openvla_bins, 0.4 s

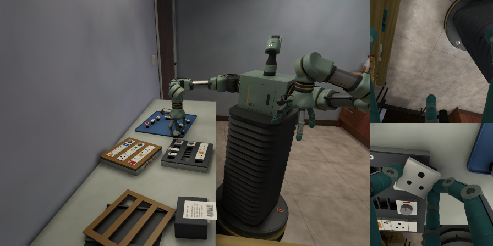R -42 48 1217, 0 91 42, 64 -32 70, 29, tips 0 -48 148, 6 7 145, -6 7 145. L 432 17 800, 1 90 43, -70 -30 65, 142, tips 0 82 147, 71 -41 147, -71 -41 147. Base. Camera 658, -1 -90 -43

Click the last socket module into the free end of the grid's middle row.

147 161 62 127 89 110 26 128 128 128 128 128 128 128 128 128 128 128 128 128 128 128 255 128 128 128 128 128 128 128 128 128 128 128 128
